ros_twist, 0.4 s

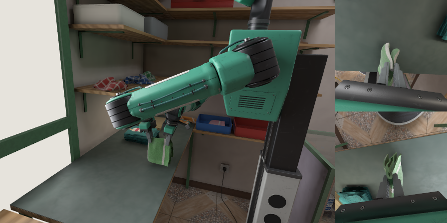R 397 -48 948, 17 -16 -97, -2 99 -16, 10. L 497 -46 946, -15 -16 -98, 3 -99 16, 11. Base. Camera 142 830 1387, 28 -92 -28, -95 -30 5

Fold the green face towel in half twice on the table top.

right_twist: {linear: {x: 0.000, y: -0.016, z: 0.015}, angular: {x: 0.04, y: 0.01, z: 0.00}}
right_gripper: {position: 0.007}
left_twist: {linear: {x: 0.001, y: -0.018, z: 0.016}, angular: {x: 0.03, y: 0.01, z: 0.00}}
left_gripper: {position: 0.008}
cmd_vel: {linear: {x: 0.000, y: 0.000}, angular: {z: 0.000}}
